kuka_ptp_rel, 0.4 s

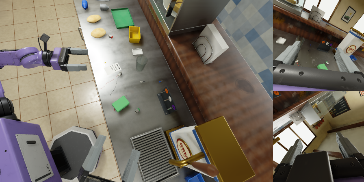R joints 149 75 84 129 78 48 54, 437 -139 417, 80 60 -7, -51 74 44, 94. L joints 145 104 60 142 59 38 37, 483 252 254, 89 -44 -7, -41 -87 28, 94. Torso joints 661. Base. Camera 448 -120 773, 28 23 -93, 84 -53 12

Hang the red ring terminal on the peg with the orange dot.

R: PTP_REL {A1 -0.28, A2 -0.20, A3 -0.20, A4 -0.27, A5 -0.06, A6 -0.30, A7 -0.02}
L: PTP_REL {A1 -0.08, A2 -0.44, A3 -0.34, A4 -0.39, A5 -0.19, A6 -0.37, A7 0.33}
SET_base({forward 23.6, left -0.1, turn_left -0.62})
